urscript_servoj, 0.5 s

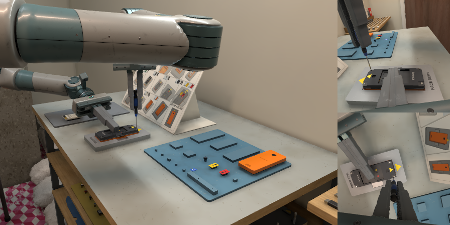R joints 83 52 -80 115 -93 95 -156, 548 -272 112, 0 0 -100, 63 -78 0, 12. L joints 61 16 -85 88 125 -37 109, 505 -216 40, -27 -90 -33, -96 29 0, 0. Torso joints 708. Base. Camera -183 -811 402, 82 47 -33, 50 -87 0
servoj([1.4473, 0.8992, -1.4036, 2.0030, -1.6158, 1.6618, -2.7263]) # right
rq_move(231) # right
servoj([1.0625, 0.2803, -1.4880, 1.5351, 2.1868, -0.6467, 1.9012]) # left
rq_move(255) # left
set_torso([0.708])
set_base([0.000, 0.000, 0.0000])

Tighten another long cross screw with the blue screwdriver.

servoj([1.4311, 0.8930, -1.3953, 2.0005, -1.6296, 1.6663, -1.7274]) # right
rq_move(255) # right
servoj([1.0636, 0.2792, -1.4882, 1.5330, 2.1872, -0.6480, 1.9018]) # left
set_base([0.000, 0.000, -0.0001])
